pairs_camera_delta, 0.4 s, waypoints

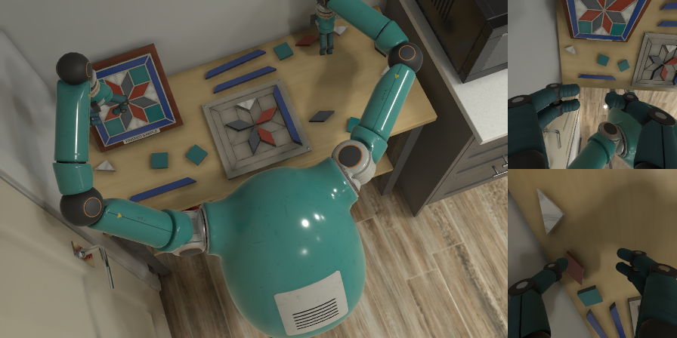R 225 -420 1856, 5 37 93, 11 92 -38, 71, tips 0 -45 145, 12 43 146, -12 43 146. L -373 -134 1453, 6 35 93, 94 -34 6, 32, tips 0 25 129, 12 -24 131, -12 -24 131. Base. Camera 1649, -6 -36 -93

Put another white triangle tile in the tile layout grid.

R: position x=+59 y=-40 z=+34 rotation rx=+0.6 ry=+1.2 rz=+2.5 grip=-1 thumb thumb_x=+0 thumb_y=+1 thumb_z=-1 index index_x=+0 index_y=+0 index_z=+0 middle middle_x=+0 middle_y=+0 middle_z=+0 | L: position x=+0 y=+0 z=+0 grip=-1 thumb thumb_x=+0 thumb_y=+0 thumb_z=+0 index index_x=+0 index_y=+0 index_z=+0 middle middle_x=+0 middle_y=+0 middle_z=+0
